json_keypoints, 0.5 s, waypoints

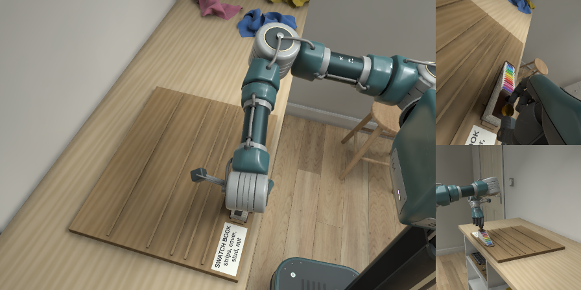R 407 37 86, 0 1 -100, -18 -98 -1, 14, tips 17 27 107, 17 67 108, 6 44 74, -10 40 66, -21 39 60. Base. Camera 442 506 815, 6 -65 -75, -98 -17 7
{"arm": {"points": [407.1, 36.7, 206.2, 410.0, 54.0, 86.3, 404.0, 20.8, 86.1], "thumb": [17.2, 26.8, 106.5], "index": [17.2, 67.3, 107.6], "middle": [6.4, 43.6, 74.3], "ring": [-9.6, 40.3, 65.8], "little": [-21.0, 39.2, 59.6]}, "base": [0.0, 0.0, 0.000]}

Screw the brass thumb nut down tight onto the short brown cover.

{"arm": {"points": [406.1, 37.5, 206.4, 414.5, 50.0, 86.4, 398.0, 26.2, 86.3], "thumb": [17.1, 27.8, 106.8], "index": [17.6, 62.7, 107.8], "middle": [6.4, 43.8, 73.8], "ring": [-9.6, 40.3, 65.6], "little": [-20.8, 39.3, 59.7]}}
